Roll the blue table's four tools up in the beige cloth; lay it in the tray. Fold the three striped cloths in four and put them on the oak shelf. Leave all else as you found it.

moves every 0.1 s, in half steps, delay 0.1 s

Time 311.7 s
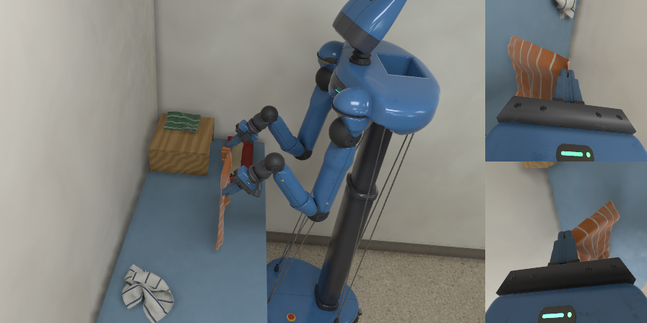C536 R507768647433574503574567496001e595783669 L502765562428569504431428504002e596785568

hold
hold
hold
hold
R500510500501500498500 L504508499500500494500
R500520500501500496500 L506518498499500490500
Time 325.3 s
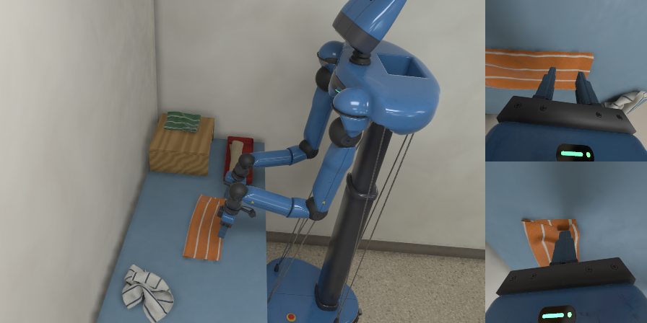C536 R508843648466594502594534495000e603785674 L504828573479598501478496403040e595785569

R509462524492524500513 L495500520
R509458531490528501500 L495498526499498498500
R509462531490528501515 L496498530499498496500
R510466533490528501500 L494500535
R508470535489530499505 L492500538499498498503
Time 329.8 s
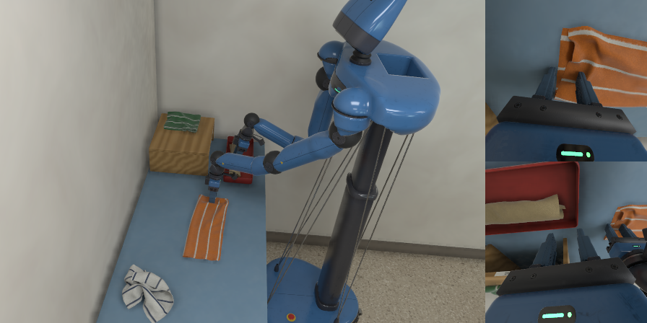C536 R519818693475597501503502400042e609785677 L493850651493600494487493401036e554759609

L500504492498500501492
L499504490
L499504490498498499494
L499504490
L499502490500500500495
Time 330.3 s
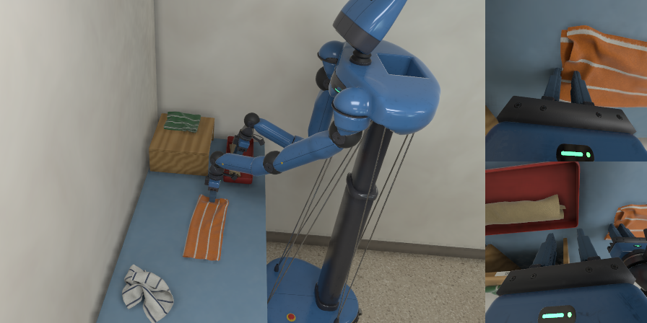C536 R519818693475597501503502400042e609785677 L493850650494600494488493401023e554759608

hold
L500502494498500501495
L500502494
L501502496500500500496
L500502494
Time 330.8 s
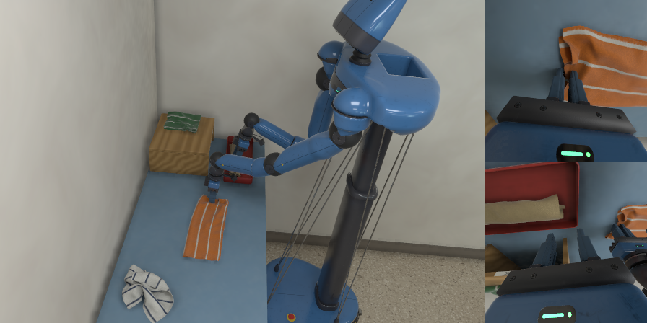C536 R519818693475597501503502400042e609785677 L493850648494600494488493401011e555761607

L500502494500500500496
L500502494
hold
L501504496
L500504494500500500497
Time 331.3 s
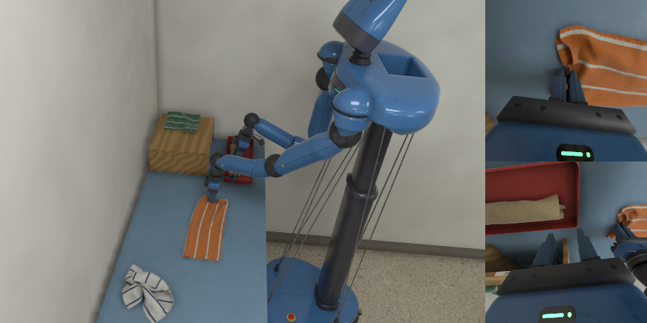C536 R519818693475597501503502400042e609785677 L493850647494600494488493401009e555762606

hold
L501502498500500500497
hold
hold
hold
L501492498498500501500
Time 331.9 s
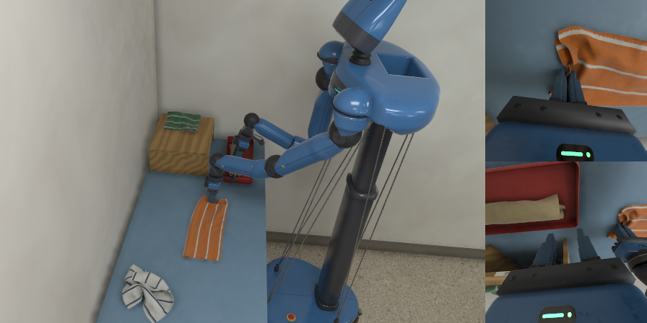C536 R519818693475597501503502400042e609785677 L492850646494600494488493401007e556762605

L500480494496500501500
L500472492497500503500
L501470489495498504500
L500468485
L499466484496500501500
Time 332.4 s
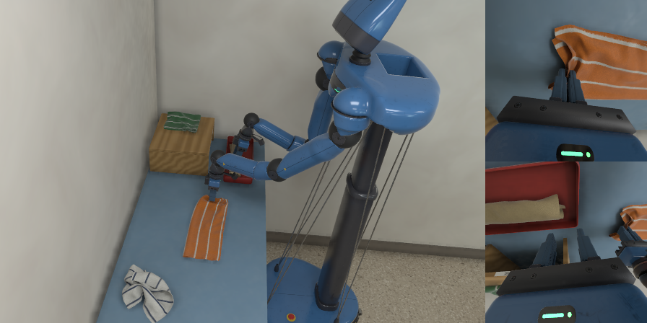C536 R519818693475597501503502400042e609785677 L492845644492599490489490401007e559765603

L498464480494500502500
L497464476494500502500
L498464471496500501500
L498466471496500501500
L497470470494500502500
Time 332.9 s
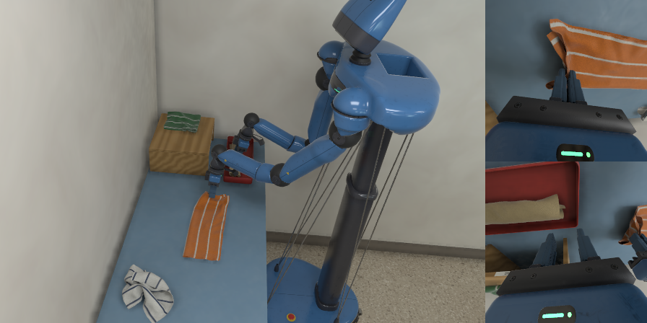C536 R519818693475597501503502400042e609785677 L492834638490599486489485402007e563770599

L497472468
L497476468502500501500
L497480468509500502500
L496480466511500503500
L496482464511500503500
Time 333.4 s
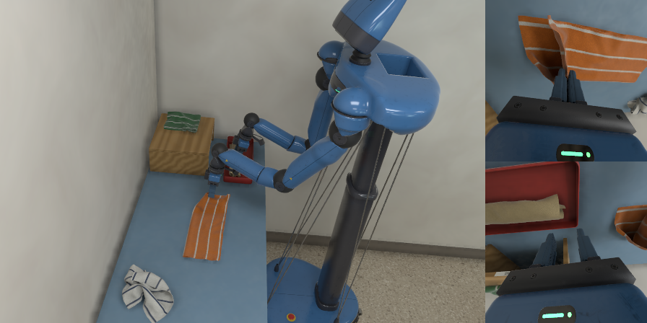C536 R519818693475597501503502400042e609785677 L491828630489599488489486402007e565773594

L497484461511500501500
L496484459511500501500
L496484457511500501500
L495486456511500501500
L495488454511500503500
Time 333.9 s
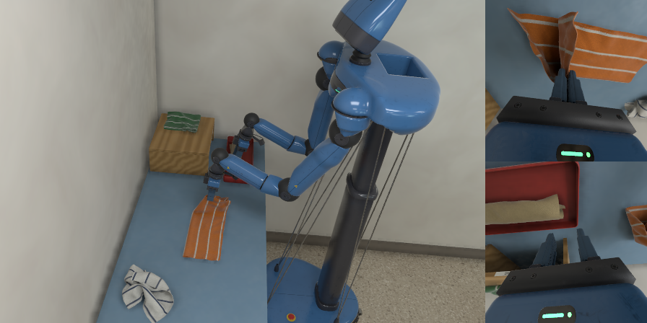C536 R519818693475597501503502400042e609785677 L490822617487599499489498401007e570777584

L496490451511500503500
L495492449511500501500
L496494451511500501500
L498496471
hold
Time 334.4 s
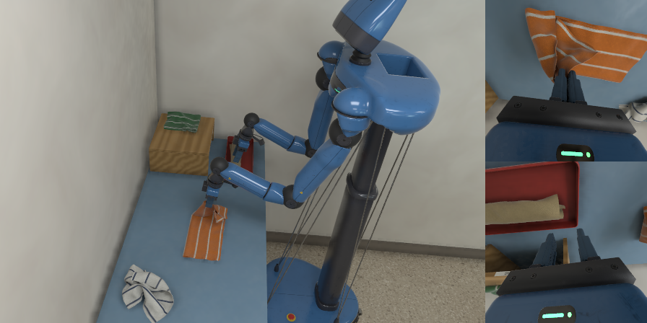C536 R519818693475597501503502400042e609785677 L489820605485598509489508401007e573779578

L500500500
hold
hold
hold
hold
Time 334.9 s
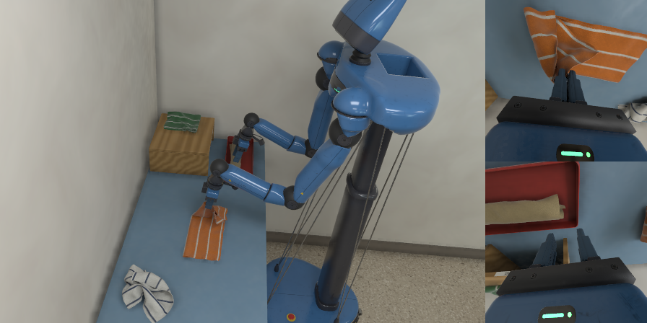C536 R519818693475597501503502400042e609785677 L489820604485598510489508401007e573779578

L492500481506500498500
L487500464514500498500
L486502458516500497500
L486506458513502496500
L486506458513502496500
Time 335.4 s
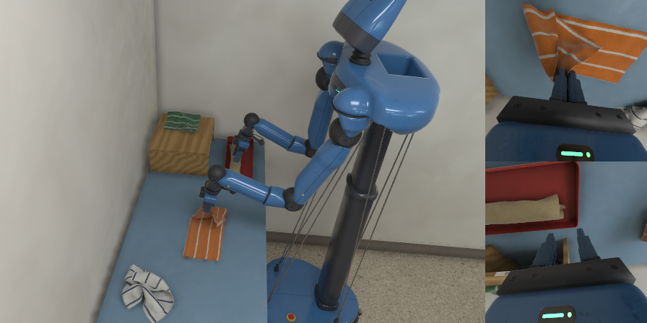C536 R519818693475597501503502400042e609785677 L486821598487598518489516402007e572779574

L488506460514500498500
L491508461514500498500
L493508462513500496500
L493510462513500496500
L493512462514500498500
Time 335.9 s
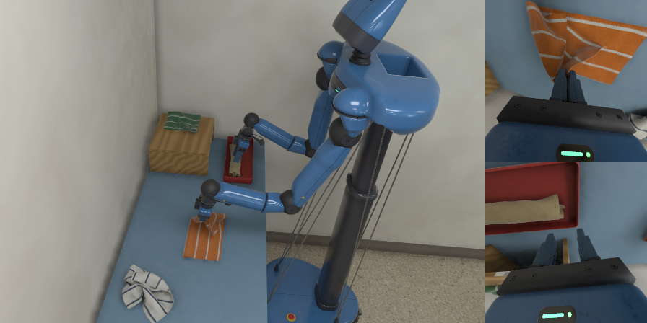C536 R519818693475597501503502400042e609785677 L483823586491594532489531406007e568778568

L496510464514500498500
L498512465512500497500
L498514465512500497500
L499516467512500497500
L499518467510500497500
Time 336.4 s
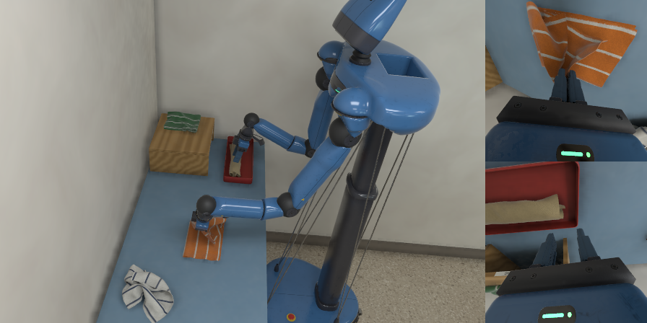C536 R519818693475597501503502400042e609785677 L482827576493590544490543410007e565776562

L501524466510502497500
L501526468512502497500
L501528468512500497500
L503530468510500497500
L502528472510502497500
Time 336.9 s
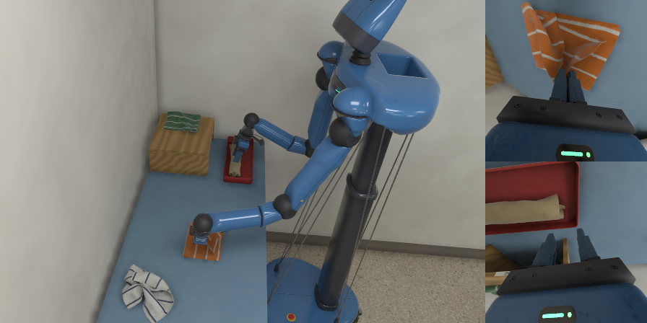C536 R519818693475597501503502400042e609785677 L482834567496585553490553416007e560773556

L504518484
hold
hold
L500498500
L500500500
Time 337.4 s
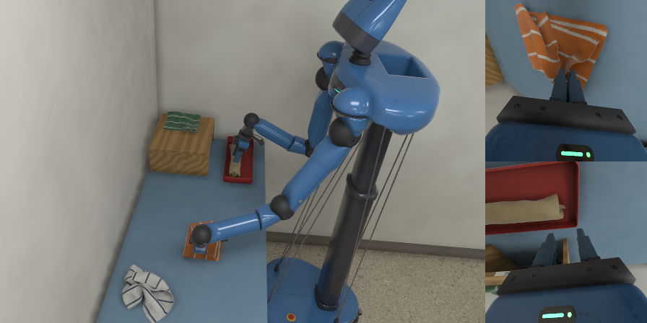C536 R519818693475597501503502400042e609785677 L483837564498583556490556417007e558772555

L498508494502500499500
L497514488504500499500
L494516487506500498500
L497518488506500498500
L497516488504500499500
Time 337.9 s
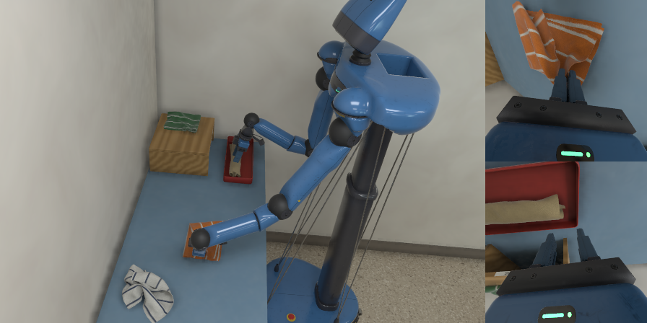C536 R519818693475597501503502400042e609785677 L482840562499581558491558419007e555769553

L497516488504500499500
L497516488504500499500
L499514488504502499500
L498508492
hold
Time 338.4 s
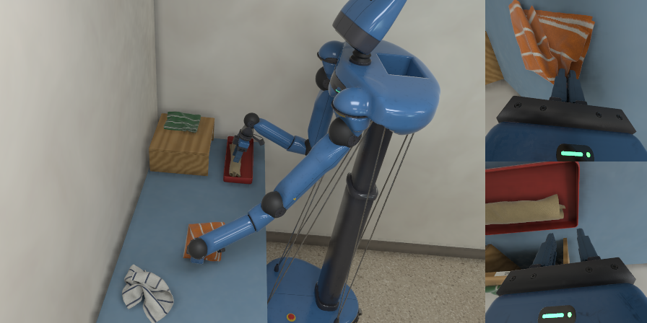C536 R519818693475597501503502400042e609785677 L481845559500579562491562422007e548763548

hold
L502500501
hold
hold
L500498508500500500505
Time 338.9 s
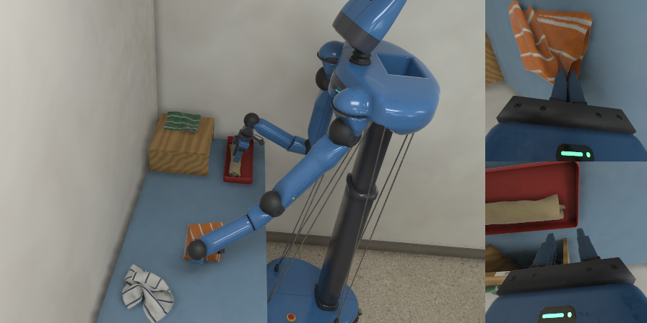C536 R519818693475597501503502400042e609785677 L481845559500579562490562422007e547762547

L503496516500500500516
L502494514
L500492508500500500528
L502490506
L501488502
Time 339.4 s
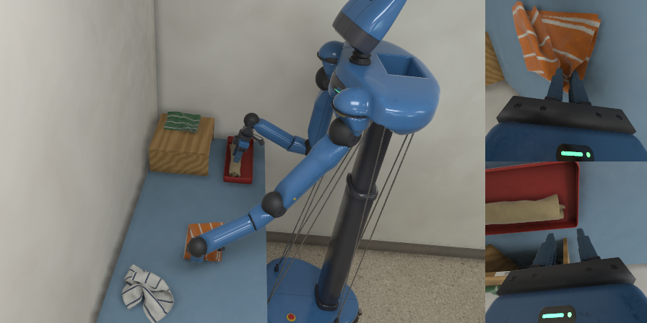C536 R519818693475597501503502400042e609785677 L481844561500579562491561422031e550765550

L500486494
L500484485
L500478477
L499474467
L498470459
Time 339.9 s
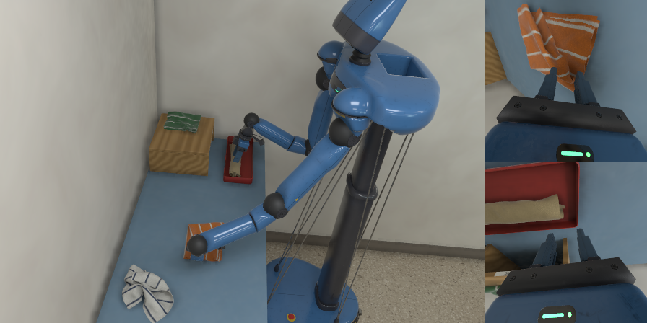C536 R519818693475597501503502400042e609785677 L481840559500579562491561422035e551765549

L497468455
L498480471
hold
hold
hold
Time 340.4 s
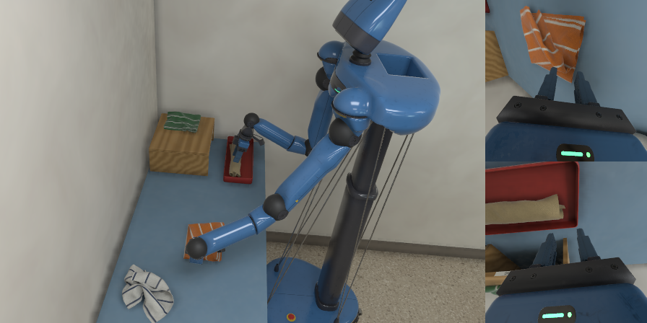C536 R519818692475597501503502400042e609785677 L481834550500579562491562422035e550764545

hold
hold
L510498512490510503497
L519496523481520506500
L523496529479524508500
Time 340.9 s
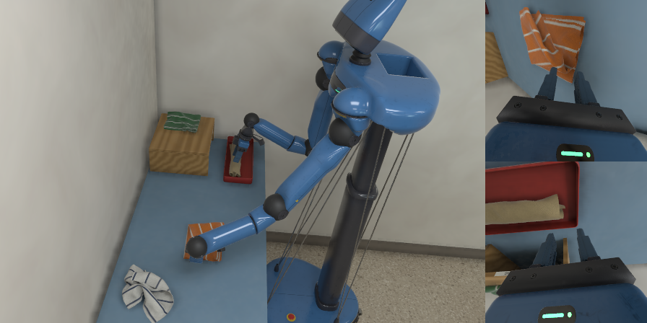C536 R519818692475597501503502400042e609785677 L481834551501580559488559420035e552765547

L524498531479524508500
L524500531479524506500
L524500531481524506497
L521502529481524508500
L522504531479524508500
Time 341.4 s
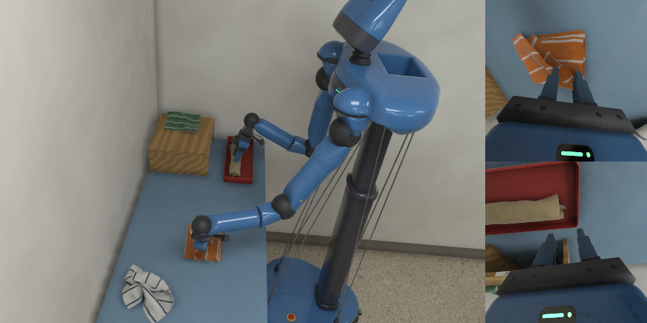C536 R519818693475597501503502400042e609785677 L488833560507591541465541416029e560773557

L523504537479524506500
L526506540479524506500
L528510544479524508500
L529512548479524508500
L528514546479524506500
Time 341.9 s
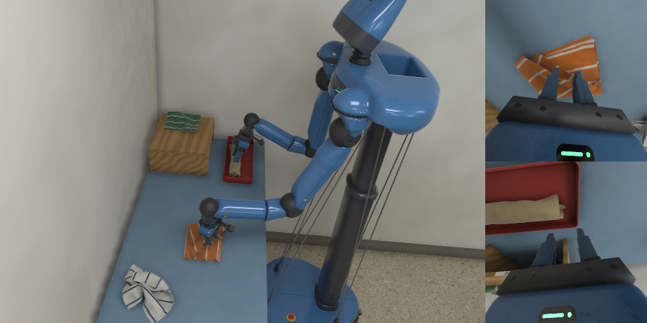C536 R519818693475597501503502400042e609785677 L495836572507598518441518421029e572779568

L524516541479524506500
L517518530481524508500
L511518522481522508500
L505516515488514503500
L501516512
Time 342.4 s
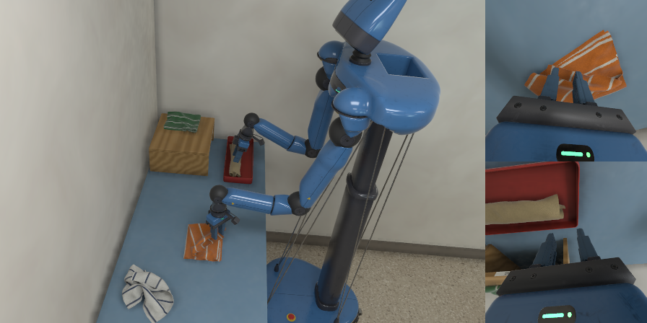C536 R519818693475597501503502400042e609785677 L500840580502600499426501433029e578781572

L500518508
L500520506
L499520504
L497518503
L499512502
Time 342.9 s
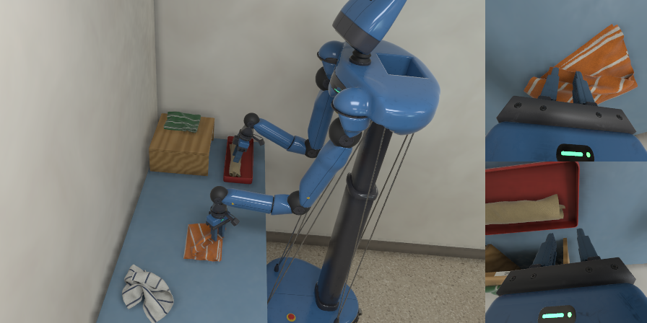C536 R519818693475597501503502400042e609785677 L500845582502600497424500435029e578781573

hold
hold
hold
L501504498
L499508498
L500508500
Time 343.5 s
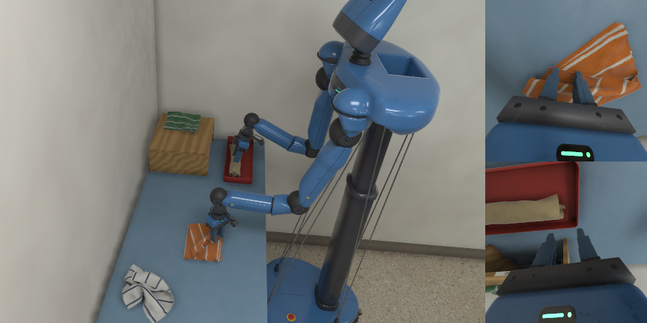C536 R519818693475597501503502400042e609785677 L500847583502600497424500435029e577781573

L500508500
L500508500
L500508500
hold
hold
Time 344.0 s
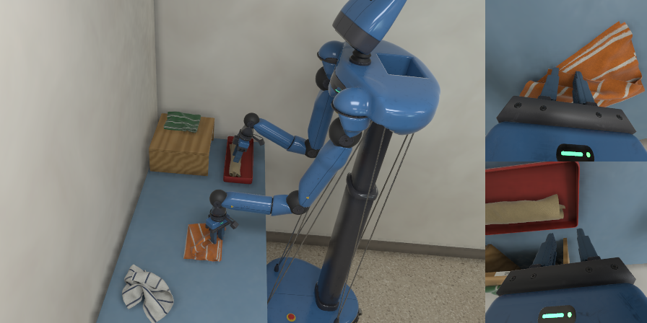C536 R519818693475597501503502400042e609785677 L500850583502600497424500435030e577781573

hold
L500502500500500500495
hold
hold
hold
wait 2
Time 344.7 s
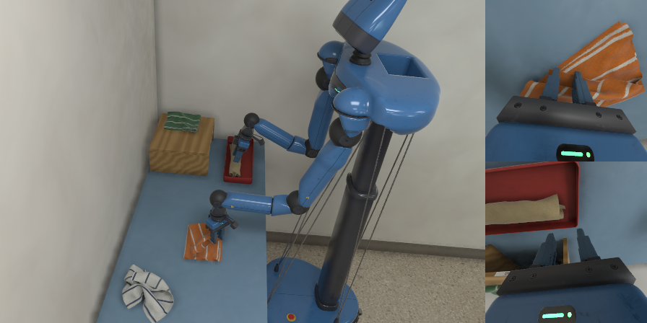C536 R519818693475597501503502400042e609785677 L500849583502600498424500435025e577781573

L500502500498500501495
hold
hold
L500502500500500500496
hold
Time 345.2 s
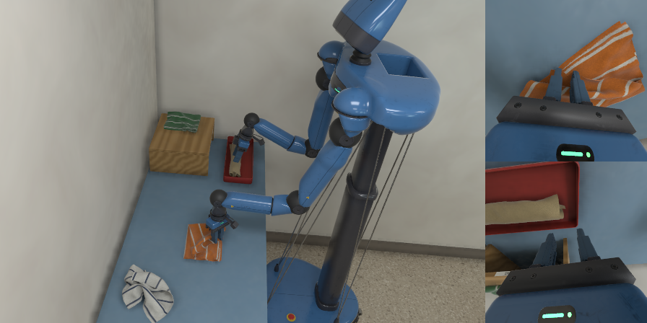C536 R519818693475597501503502400042e609785677 L500849583502600497424500435016e577781573

L499502498500500500496
hold
hold
L502502499500500500497
L502502499500500500497
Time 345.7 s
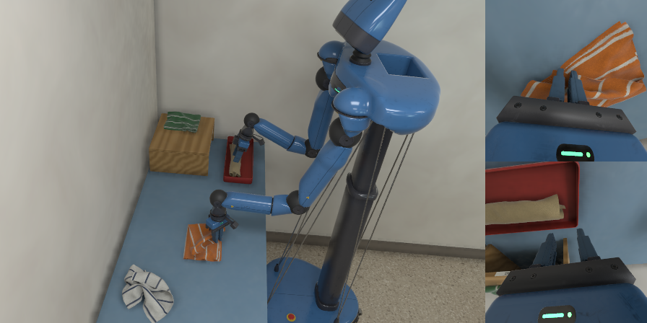C536 R519818693475597501503502400042e609785677 L500849583502600497424500435012e577781573

L500502500500500500497
hold
hold
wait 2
L499502498500500500507
hold
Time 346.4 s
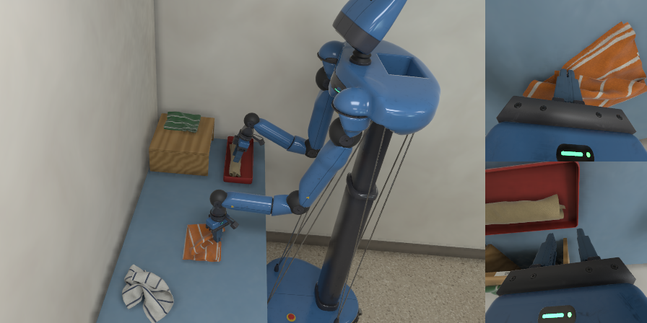C536 R519818693475597501503502400042e609785677 L500849583502600498424500435002e577781573

hold
L502502499
hold
hold
L502502499499498498497
hold
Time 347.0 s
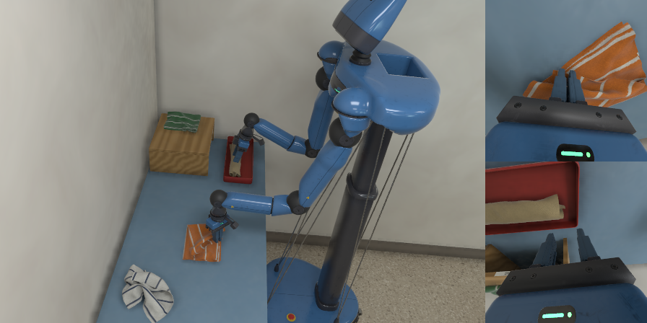C536 R519818693475597501503502400042e609785677 L500849583502600498424500435008e577781573

hold
L500502500498502501505
L500502500498502501490
L500502500500500500507
hold
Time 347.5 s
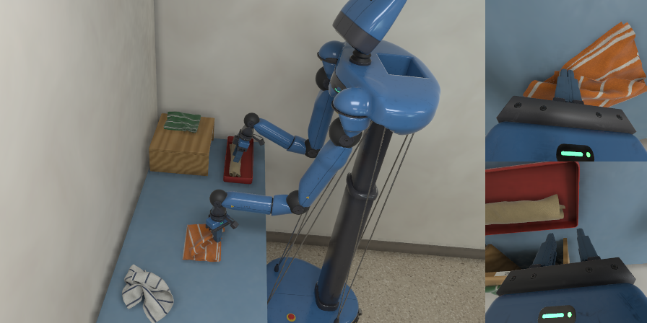C536 R519818693475597501503502400042e609785677 L500849583502600497424500435000e577781573

hold
L502502499500500500497
hold
L502502499500500500497
hold
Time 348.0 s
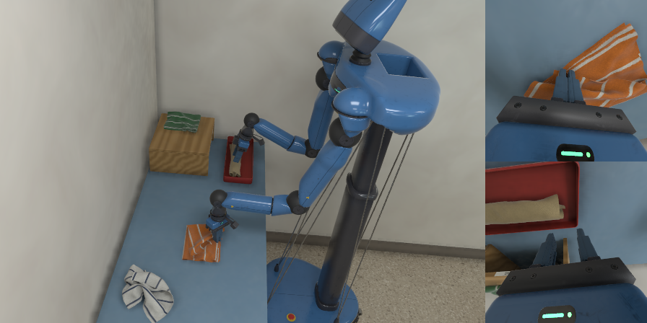C536 R519818693475597501503502400042e609785677 L500849583502600497424500435004e577781573

hold
hold
hold
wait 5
L501490498
L503480497
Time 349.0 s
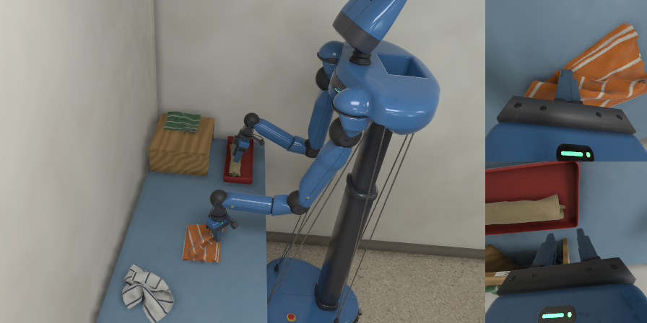C536 R519818693475597501503502400042e609785677 L500849583502600497424500435000e578781573

L503476497
L505476494502498499508
L505478494508488500500
L505482494516478497511
L504482493518474497500
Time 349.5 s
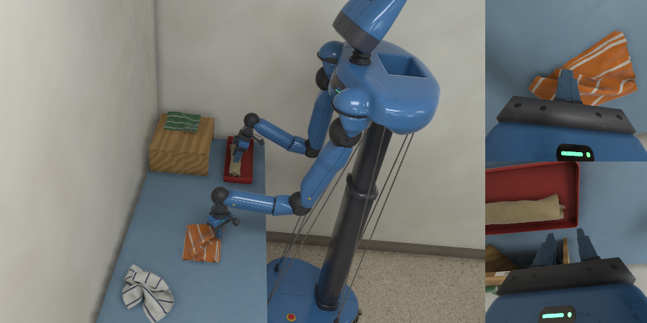C536 R519818693475597501503502400042e609785677 L501843581503600504430505428000e579782571

L505480490518472497517
L507482488520472498500
L506484484520472498505
L506486484520472496500
L504486484520474498506
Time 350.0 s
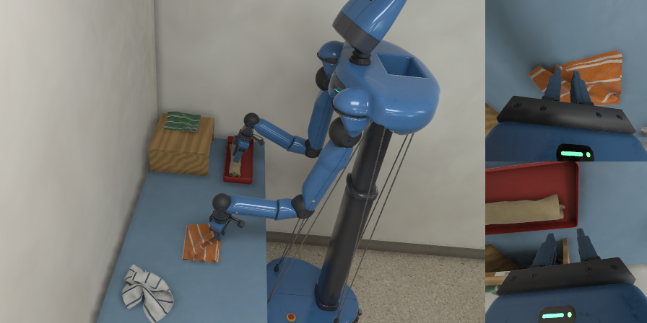C536 R519818693475597501503502400042e609785677 L502838578502598521450519416022e581782569

L501490483518474499500
L499494484518472499500
L498496486518472499500
L498498486518474497500
L498498486518476497500
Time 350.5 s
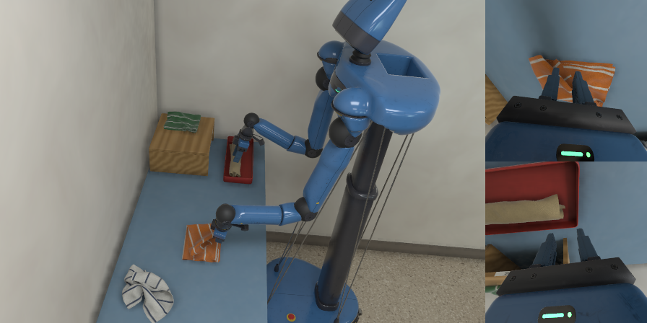C536 R519818693475597501503502400042e609785677 L502836574495592539474536411028e584783566

L495498485518476499500
L494498485518474499500
L494498485518474499500
L494498485518474497500
L494500485518474497500
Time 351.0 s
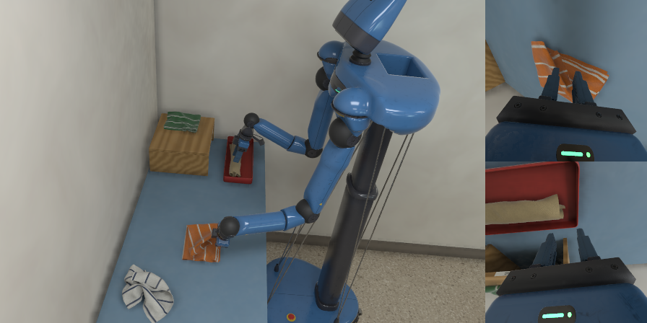C536 R519818693475597501503502400042e609785677 L501836569486584552496552415028e585783563

L493500483518476499500
L491500484518474499500
L489500484518474499500
L489500484518474499500
L489502483518474497500
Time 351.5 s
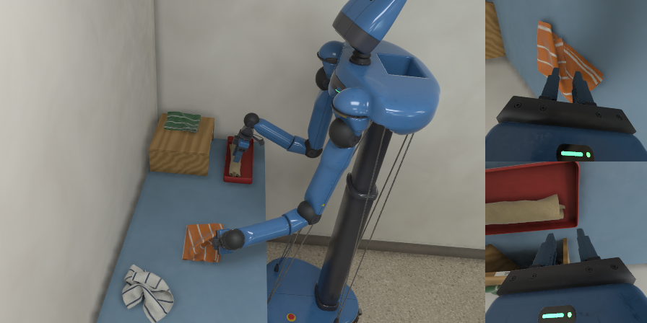C536 R519818693475597501503502400042e609785677 L498836565472573562519568429028e587783561

L489504483516474497500
L487504483516476499500
L487504485516478499500
L492502488510484499500
hold
